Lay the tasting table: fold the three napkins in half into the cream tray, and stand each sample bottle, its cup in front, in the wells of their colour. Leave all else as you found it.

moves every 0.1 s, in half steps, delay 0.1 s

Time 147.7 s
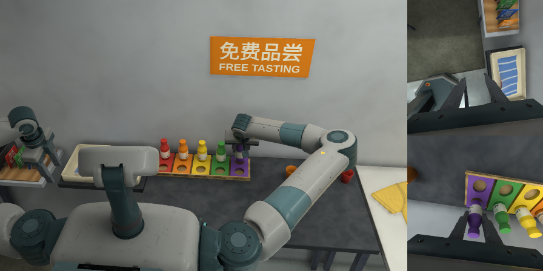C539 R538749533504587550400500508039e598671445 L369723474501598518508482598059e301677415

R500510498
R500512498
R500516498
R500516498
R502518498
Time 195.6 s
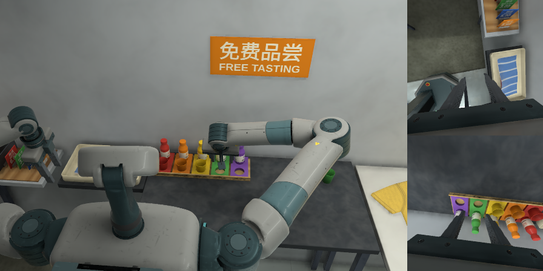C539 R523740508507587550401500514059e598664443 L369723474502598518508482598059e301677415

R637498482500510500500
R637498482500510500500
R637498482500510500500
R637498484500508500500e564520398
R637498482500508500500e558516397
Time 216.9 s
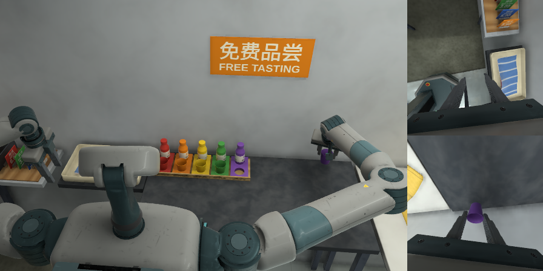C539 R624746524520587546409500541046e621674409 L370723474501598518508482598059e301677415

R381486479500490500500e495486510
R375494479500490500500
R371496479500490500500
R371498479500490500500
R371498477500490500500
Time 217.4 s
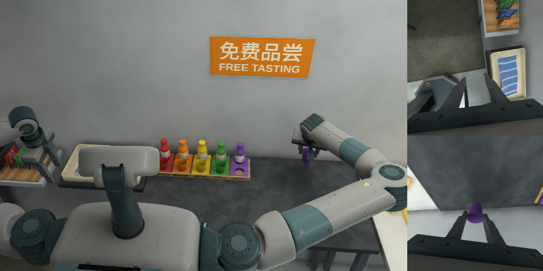C539 R602742520518586547406500535046e621672410 L369723474501598518508482598059e301677415

R371498479500488500500e482486537
R371498479500488502500
R371498481500488502500
R371498485500486502500
R371498489498486500500
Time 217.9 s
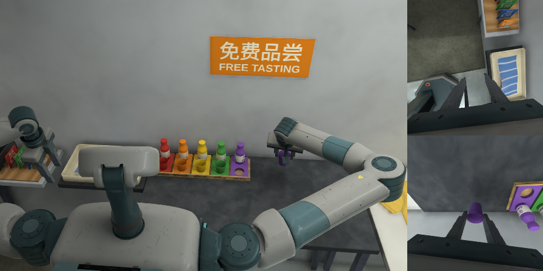C539 R578742517515586548404500529046e618670416 L369723474501598518508482598059e301677415

R370500495498482500500e460484568
R368502499498480500500e454482573
R368504503500478500500
R372508505500478500500
R390520506500480502500
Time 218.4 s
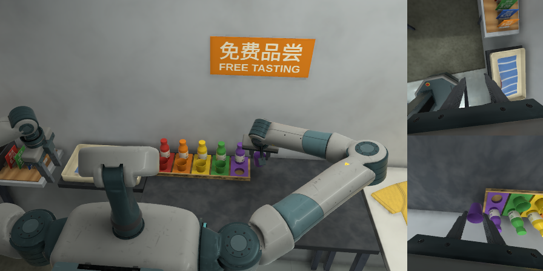C539 R550742516509587549401501516046e608667432 L369723474501598518508482598059e301677415

R416534507500486502500
R446542505500490502500
R470542504
R488534501
R496524500
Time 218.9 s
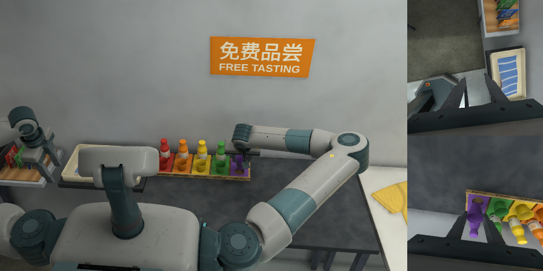C539 R537749518504587550400500508046e603670439 L369723474501598518508482598059e301677415

hold
hold
hold
hold
hold
hold
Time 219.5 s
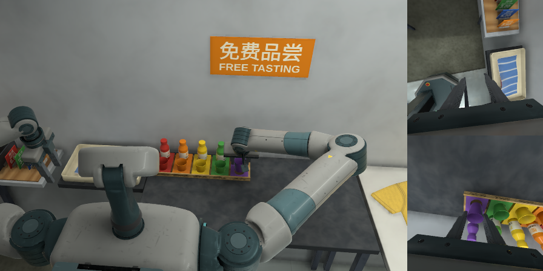C539 R537752518504587550400500508046e603671439 L369723474501598518508482598059e301677415

R502500498
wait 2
R504500496
R504502496
R502508496
R502512498
R502516498
R502518498
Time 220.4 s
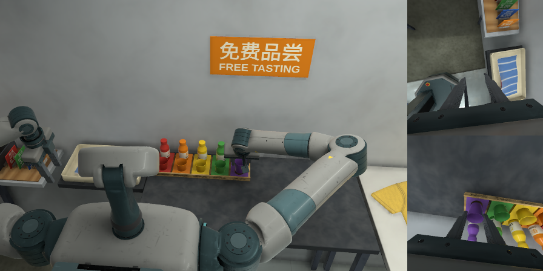C539 R537753518504587550400500508046e603672439 L369723474501598518508482598059e301677415

R500518498
R500518498
R500514498e492504508
R500512498
hold
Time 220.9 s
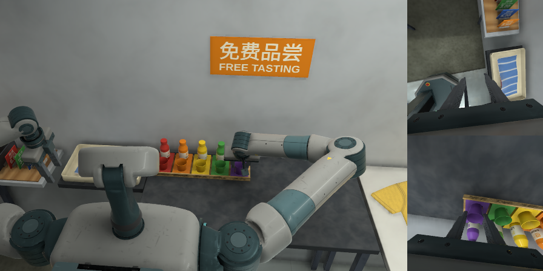C539 R537757518504587550400500508046e603674440 L369723474501598518508482598059e301677415

hold
hold
hold
R502500498500500500513
hold
hold
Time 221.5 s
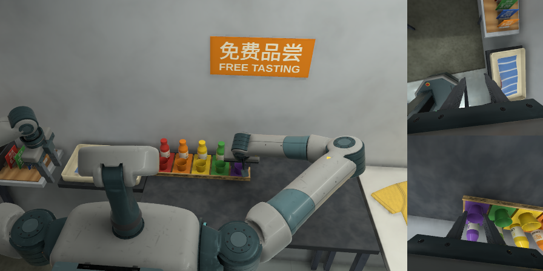C539 R537757518504587550400500508051e603674440 L369723474501598518508482598059e301677415

hold
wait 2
R500492494
R499484490
R499466480
R498452472
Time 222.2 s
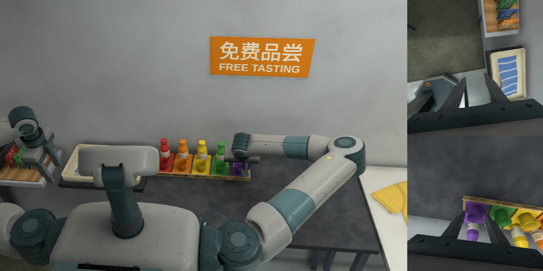C539 R537757517504587550400500508059e603673440 L369723474501598518508482598059e301677415

R498442466
R498438462
R498440460
R498438456500500500510
R497438448496500500500
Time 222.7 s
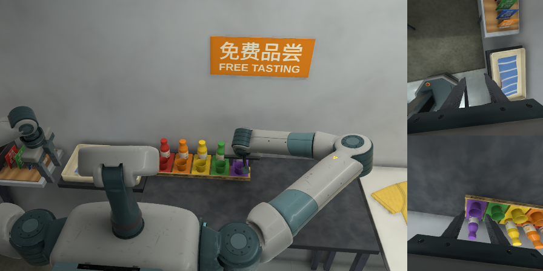C539 R536746511504587550400500508059e605669436 L369723474501598518508482598059e301677415

R499436440492500500516e511458473
R498436428486500501500
R498438420482500501513
R497438416480500501500
R497440412480500501514
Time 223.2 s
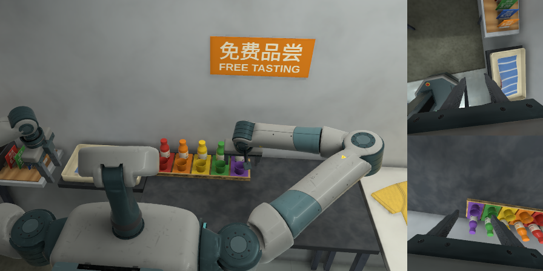C539 R536734499504590544400500508096e608661431 L369723474501598518508482598059e301677415

R497440412480500501500
R497440410480500501513e506460470
R497440410478500501500e506458470
R497442412480500501505
R498452426482500501500
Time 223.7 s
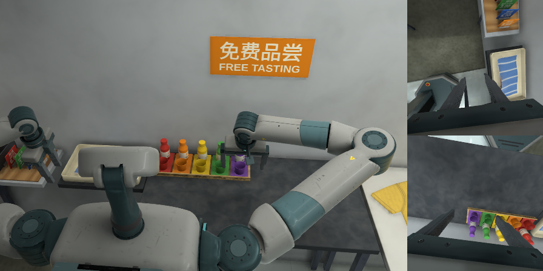C539 R535723482503594533400500508128e610654424 L369723474501598518508482598059e301677415

R499464444486500501500
hold
hold
hold
R500498496
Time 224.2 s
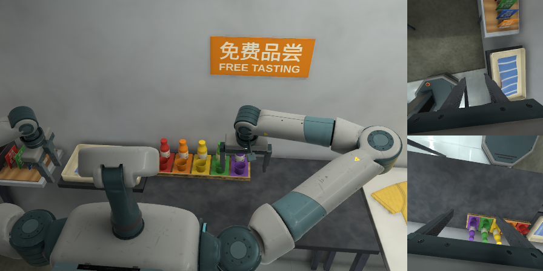C539 R535718474503596526400500508128e611650421 L369723474501598518508482598059e301677415

hold
hold
hold
hold
hold
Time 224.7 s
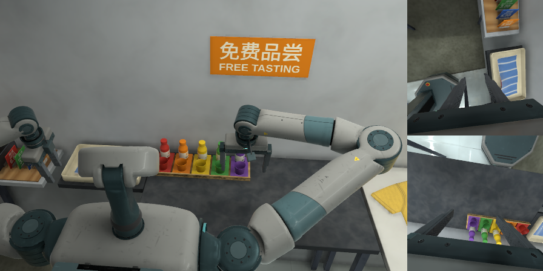C539 R535718474503597526400500508128e610650421 L369723474501598518508482598059e301677415

hold
hold
hold
hold
hold
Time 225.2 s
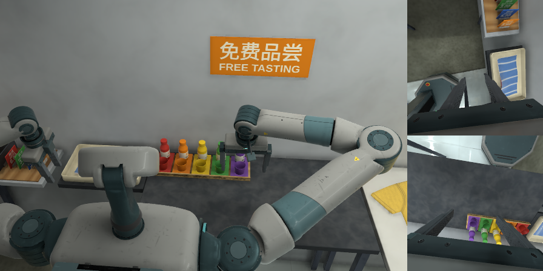C539 R535718474502597526400500508128e610650421 L369723474501598518508482598059e301677415

done
